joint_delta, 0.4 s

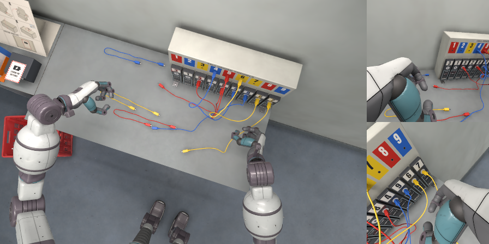R joints 28 26 -24 111 28 -77 103, 685 -93 180, 26 76 -60, 65 -59 -48, 13, tips 24 35 133, 26 82 135, 9 54 93. L joints 6 42 22 114 68 -79 30, 552 435 267, 6 -60 -80, -98 -19 7, 14, tips 24 -34 133, 26 -82 136, 9 -54 93. Torso joints 567. Base. Camera 463 57 1286, 14 7 -99, 43 -90 -1

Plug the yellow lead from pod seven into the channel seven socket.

R488535469511575585356501t500500499i500500500m500500500 Lt500501500i500500500m500500499 B500500500
